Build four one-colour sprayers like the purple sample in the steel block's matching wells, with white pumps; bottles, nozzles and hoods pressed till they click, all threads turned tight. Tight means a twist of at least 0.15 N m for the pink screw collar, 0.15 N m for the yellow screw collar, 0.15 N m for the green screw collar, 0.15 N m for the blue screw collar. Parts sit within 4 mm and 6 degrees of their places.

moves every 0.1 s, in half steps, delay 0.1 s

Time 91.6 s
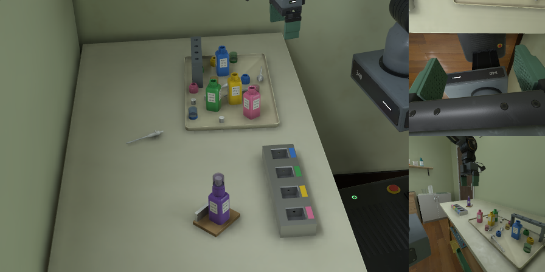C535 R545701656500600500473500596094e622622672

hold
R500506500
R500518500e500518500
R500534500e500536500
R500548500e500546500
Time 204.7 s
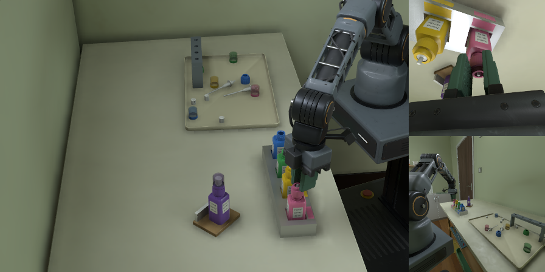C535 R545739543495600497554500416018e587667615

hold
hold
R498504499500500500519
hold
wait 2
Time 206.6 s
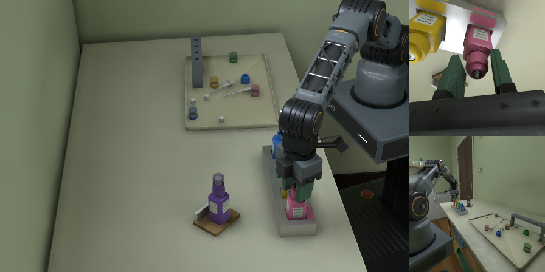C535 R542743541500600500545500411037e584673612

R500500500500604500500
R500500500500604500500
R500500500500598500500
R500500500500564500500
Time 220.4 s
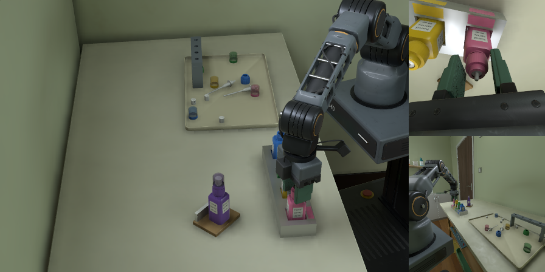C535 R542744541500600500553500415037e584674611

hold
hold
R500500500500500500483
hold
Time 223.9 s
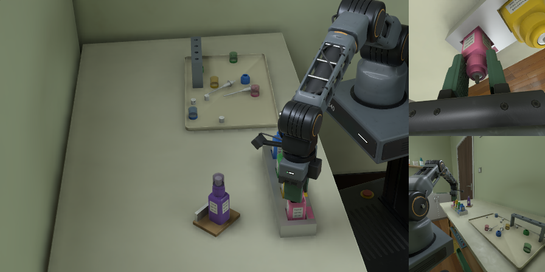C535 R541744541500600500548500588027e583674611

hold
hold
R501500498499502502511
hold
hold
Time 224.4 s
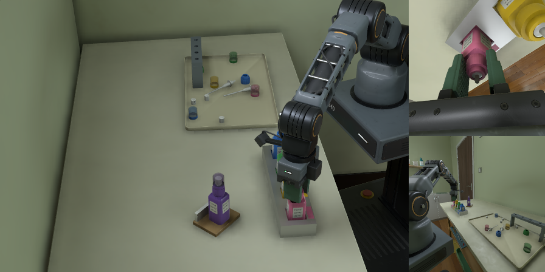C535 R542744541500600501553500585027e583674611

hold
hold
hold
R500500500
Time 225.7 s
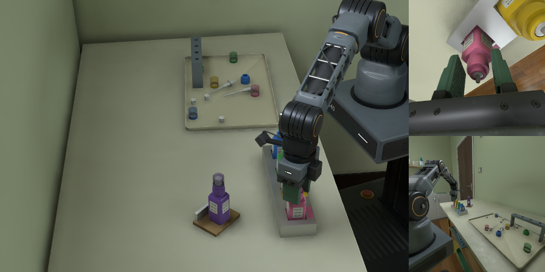C535 R541744541500600500553500585038e583674611

R499474504
R496450513500502500487
R485438539498506499500
R473444569501508498500
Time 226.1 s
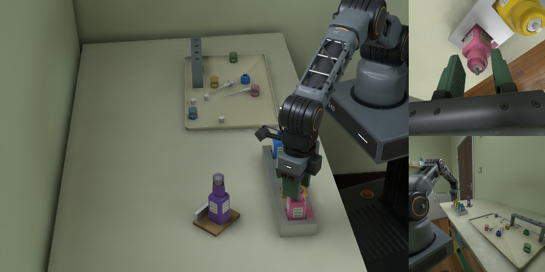C535 R541739542499600500554500584038e584671613

R465454590501508498500
R463466598500508500500
R462476601500508500500
R459482603502508501500
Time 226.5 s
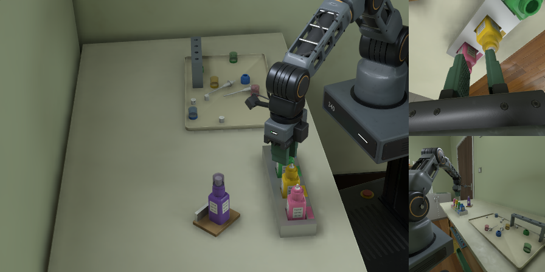C535 R535730559500600500559500581025e584660625

R459488605502508501500
R459490603500510500500
R460494605501510498500
R459496605502508499500
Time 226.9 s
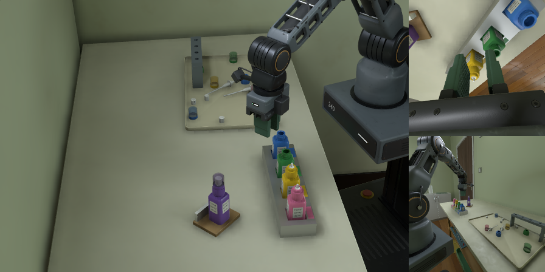C535 R527727581500600500564500577025e585653637

R459500603502508501500
R459502603500508500500
R460504605500508500500
R459506605502508501500
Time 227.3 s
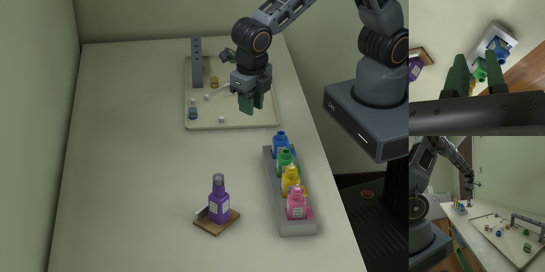C535 R519726603500600500568500573025e586649647

R461508603502508501500
R459512603502510501500
R459516603500510500500
R459518603500508500500
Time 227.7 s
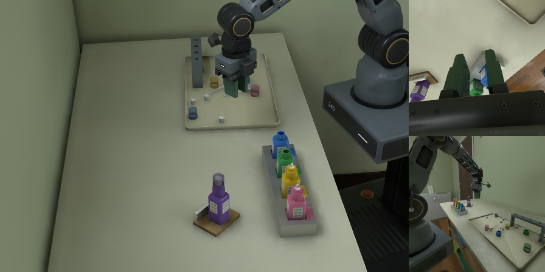C535 R511728625500600500573500569025e584648654

R462520601502508501500
R462524601502508501500
R460528599502508501500
R460534599500510500500
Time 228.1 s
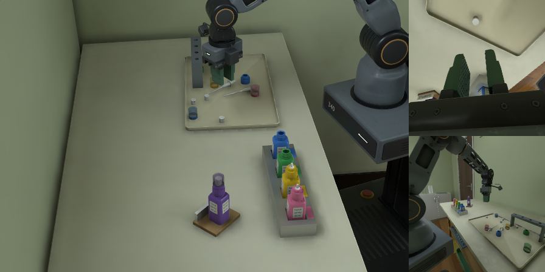C535 R503732647500600500577500564025e580649660

R464544594500510500500
R467554588502508501500
R473570569502508501500
R480582549500508500500
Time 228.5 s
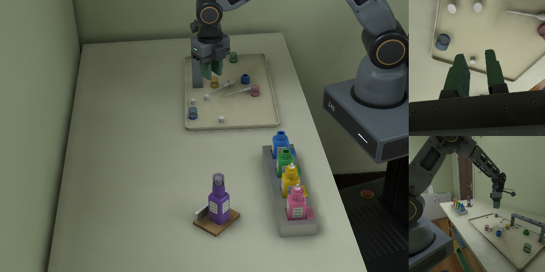C535 R496741667501600500581500559025e571654667

R489578524
R496562507502502501500
R500534500
hold
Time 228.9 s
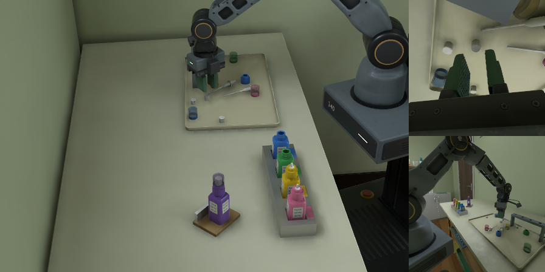C535 R493757674501600500583499556025e563660669

R500500500
hold
R501504498
R501516498499500502500
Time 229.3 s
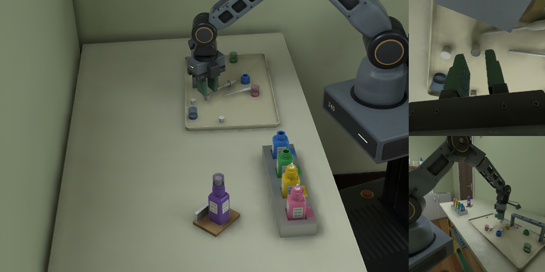C535 R493758674501600501583499556025e563661669

R503530497
R503534497498502501500
R501530498
R500518500500500500500
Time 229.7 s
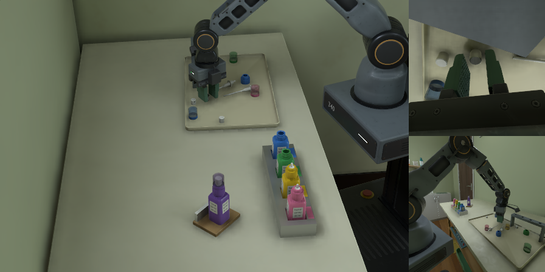C535 R494764673500600499584501555025e561662669

hold
hold
R500500500500500500475
hold
hold
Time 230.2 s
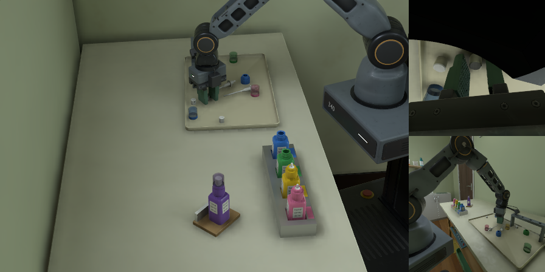C535 R494766673500600500583500555025e560663669

hold
hold
hold
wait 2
R501472498500494500500
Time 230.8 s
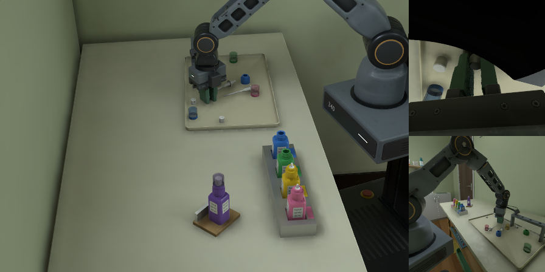C535 R494766673500600500583500555014e560663669

R503444490500486500500
R512424470500476500500
R521422446500464500500
R529426425500458500500
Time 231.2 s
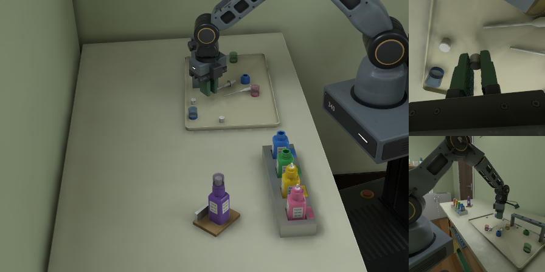C535 R495756671500600500578500563014e565659668

R535436412501458498500
R538448407501458498500
R539456403499456498500
R540462399498456499500
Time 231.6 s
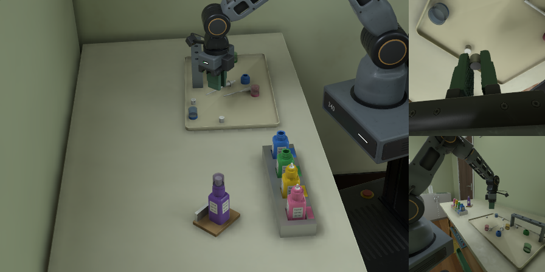C535 R501742653500600500555500584014e575652662

R541466397498458499500
R541470397500458500500
R541474397501458498500
R541476395499456498500
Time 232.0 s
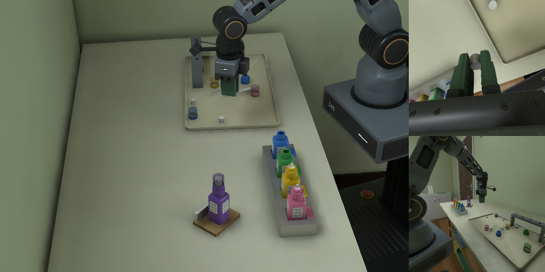C535 R509735632499600500526500597014e582649656

R541478395498456499500
R541480395498458499500
R542482393500458500500
R542486393500458500500
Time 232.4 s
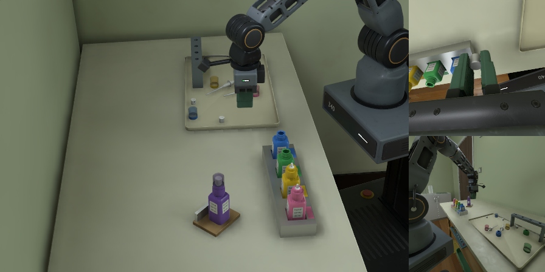C535 R518730610500600500495500600014e586648649

R542488393498456499500
R541490395499456498500
R542490393500458500500
R542494393500458500500
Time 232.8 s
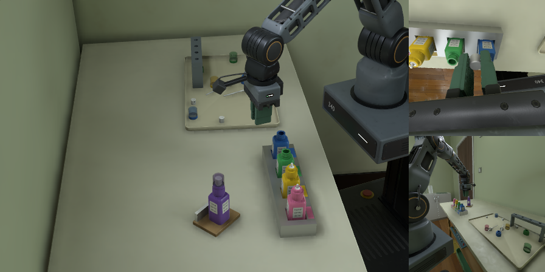C535 R526727587500600500464500593014e586651640

R542496393498458499500
R541500395498458499500
R541504395500458500500
R541510395500458500500
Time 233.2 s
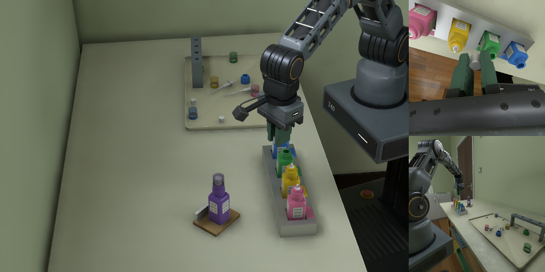C535 R535726564500600500437500578014e586657629

R539518403498460499500
R528530429498468499500
R516538459498476499500
R505526481
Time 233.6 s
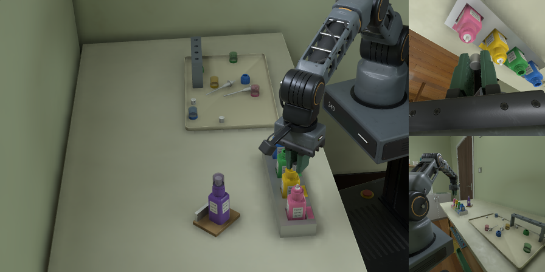C535 R542729545500600501418500557014e586667616

hold
R500500500500500500500
hold
R499502502
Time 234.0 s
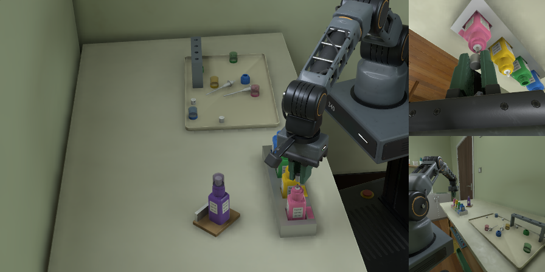C535 R543733542500600500415500552014e585669614

R499504504
R499508504
R499512502
R499514502
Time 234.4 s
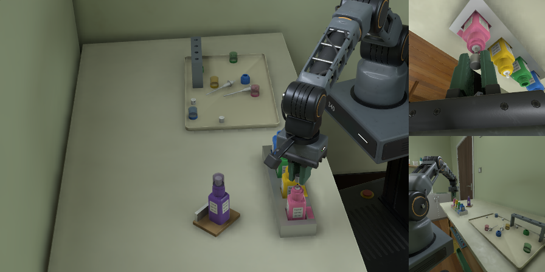C535 R543734543500600500415500552014e585669614

R499518502
R499520502
R499524502
R499528502
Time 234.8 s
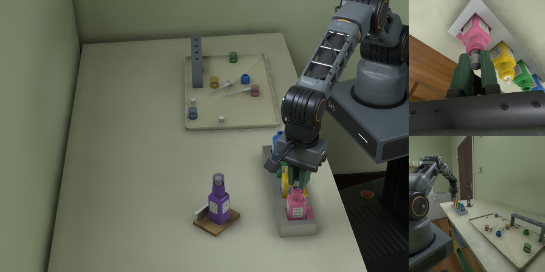C535 R543737543500600499415500552014e585669614

R499526502
hold
hold
R499508502
R499500502
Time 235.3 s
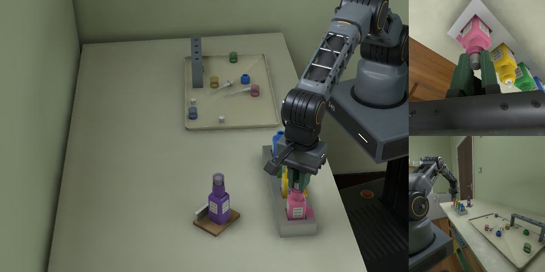C535 R543738543500600499415500552014e585670614

hold
R499500502502500501500
hold
hold
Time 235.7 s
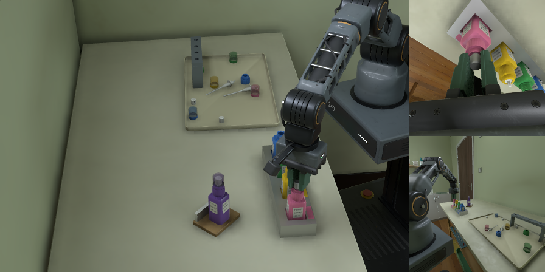C535 R543738543500600500415500552014e585670614

R499500502500500500513
hold
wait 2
R500498500
hold
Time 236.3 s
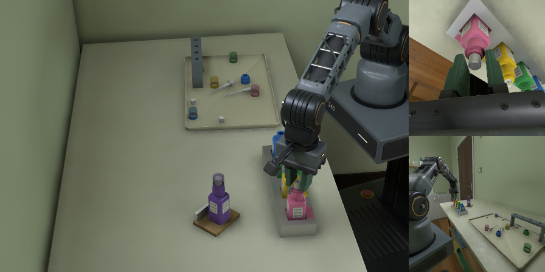C535 R543738543500600500415500552027e585670614

hold
hold
R500474500
R498448506500502500500
R486440536500508500500
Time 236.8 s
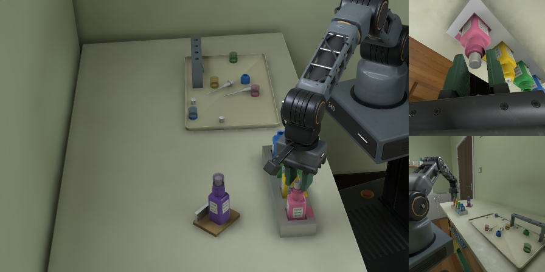C535 R543736543500600500415500552027e585670614

R471450569500516500500
R460466591500520500500
R460482601500520500500
R459496605501520498500
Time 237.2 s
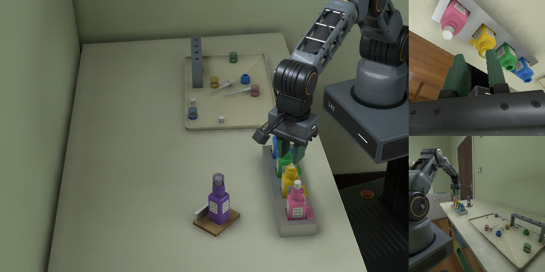C535 R538726555500600500420500560027e586661623

R456502606501520498500
R457506604502520501500
R459510605502518501500
R459512605502518501500
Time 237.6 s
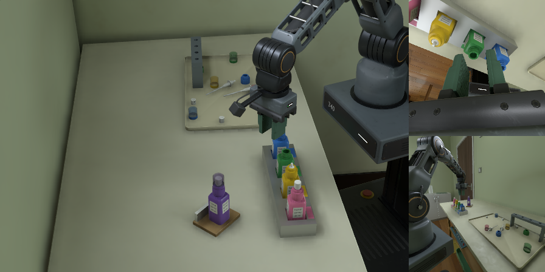C535 R530726577500600500430500571027e586653636

R457514604500520500500
R457518602500520500500
R459522603502520501500
R459524603502520501500
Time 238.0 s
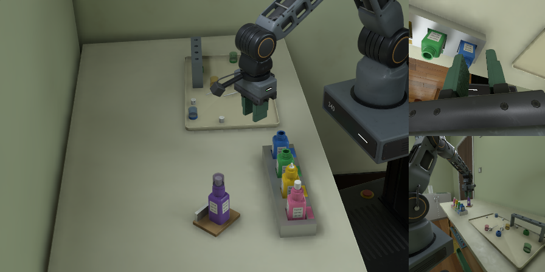C535 R521729600500600500441501580027e585650645

R460528601500520500500
R458534600500518500500
R460540599502518501500
R461546595502520501500
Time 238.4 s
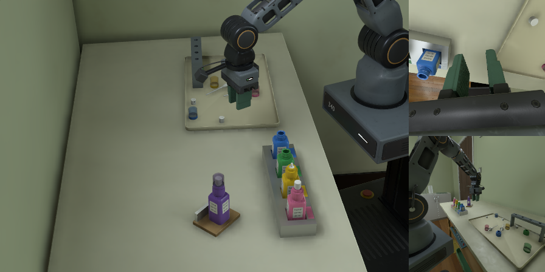C535 R513735621501600499453501588027e583649652

R463554589500520500500
R465566580500518500500
R473574567502518501500
R484572541502514501500
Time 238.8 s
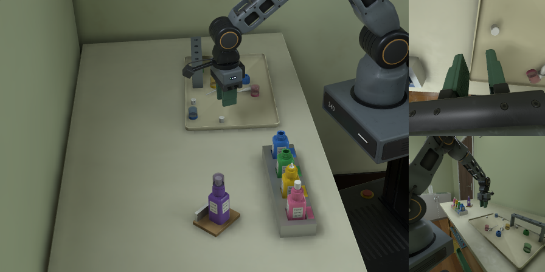C535 R506746640501600499465501594027e575652657

R493560519502510501500
R499536504
R500512500499502502500
hold
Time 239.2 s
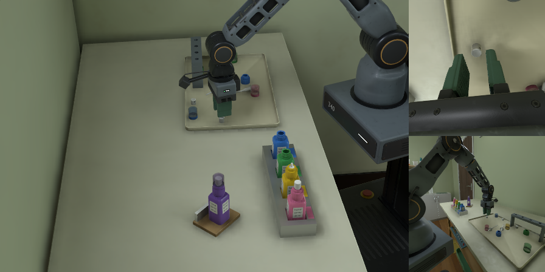C535 R504759646501600500473500596027e568657658

hold
R496506499
R494514498
R496520499
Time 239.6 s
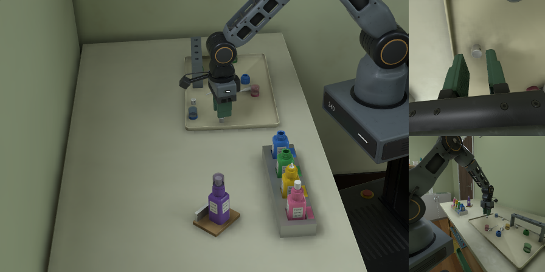C535 R503759646500600500473500596027e568657658

R498524499
R500524500
R500522500
R500514500
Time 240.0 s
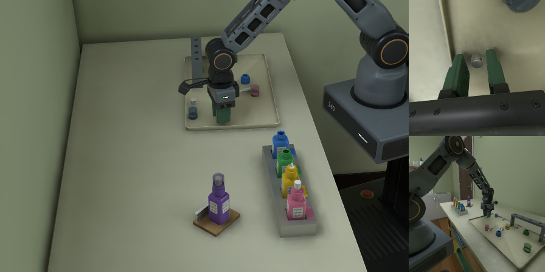C535 R503764646500600500473500596027e566659657

hold
hold
R500498500500500500473
hold
R500500500
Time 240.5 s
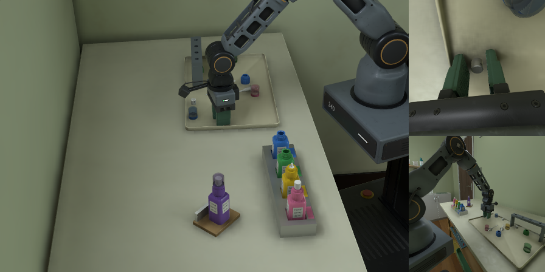C535 R503765646500600500473500596027e565660657

hold
hold
hold
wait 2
R501476498500498500500
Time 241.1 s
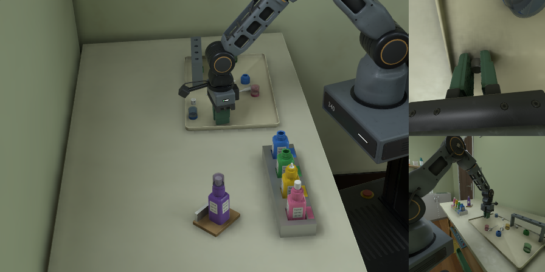C535 R503765646500600500473500596013e565659657

R504448495500494500500
R510424480500488500500
R517416461500484500500
R526418443500482500500
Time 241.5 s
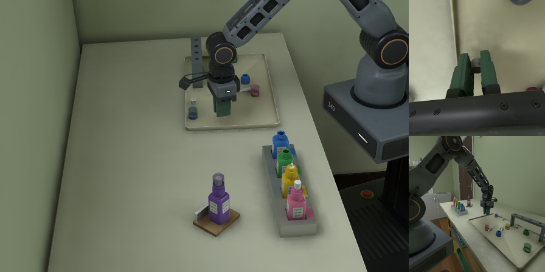C535 R504756644500600500469500595013e570656657

R532428430501480498500
R537438419501480498500
R539448413500480500500
R542454410500480500500
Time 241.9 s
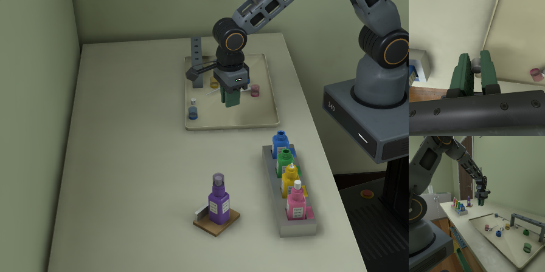C535 R510740630500600500456500590013e580650654

R542460408498480499500
R543466406498482499500
R545470407500482500500
R545474405501480498500
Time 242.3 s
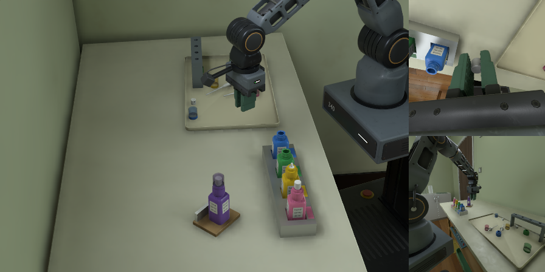C535 R518732610500600500444500583013e585648649

R544478402499480498500
R544484402498480499500
R546488403500480500500
R546492401500480500500
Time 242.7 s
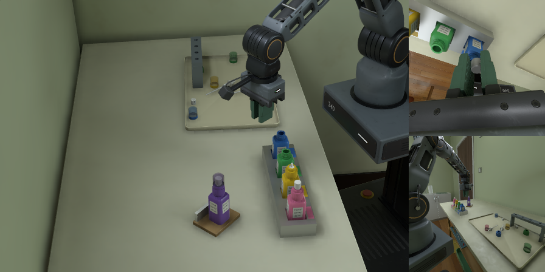C535 R527727590500600500432500574013e587650642

R546498403498480499500
R545508405498482499500
R541518412498482499500
R528532435498486499500
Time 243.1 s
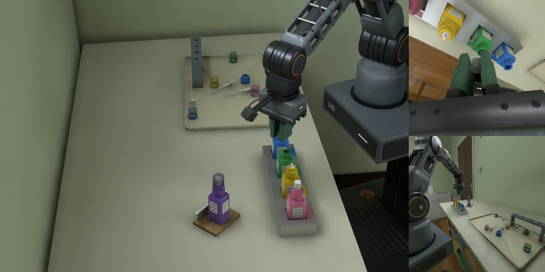C535 R537726569500600501422500563013e588654632

R516538465498490499500
R506526487
R501510496500498500500
hold
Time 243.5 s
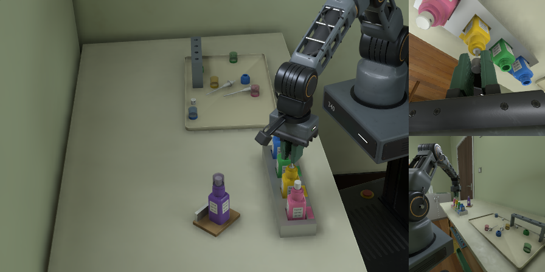C535 R541732560500600500418500557013e587658626

R499500502
hold
R499506502
R501514504
R501520504
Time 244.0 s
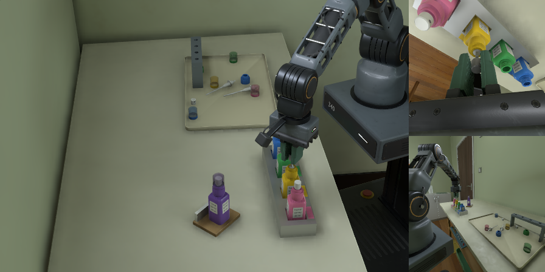C535 R541734560500600500418500557013e587658626

R499522502
R500526500
R499528502
R499526502
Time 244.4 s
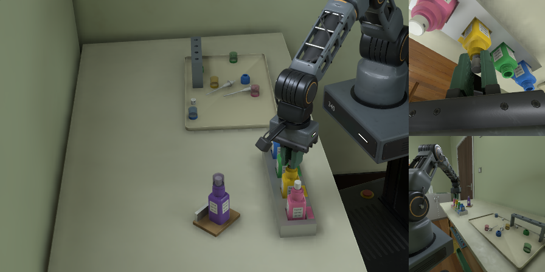C535 R541737560500600499418500557013e587659625

hold
hold
R499506502
R499498502
hold
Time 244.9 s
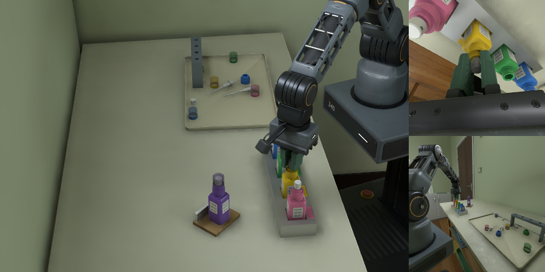C535 R541738560500600500418500557013e586659625

hold
R499498502500500500513
hold
hold
hold
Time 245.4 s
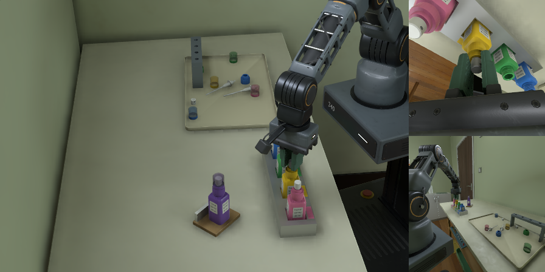C535 R541738560500600500418500557019e586659625

hold
hold
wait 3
R498478506500504500509
R497456520500512500500
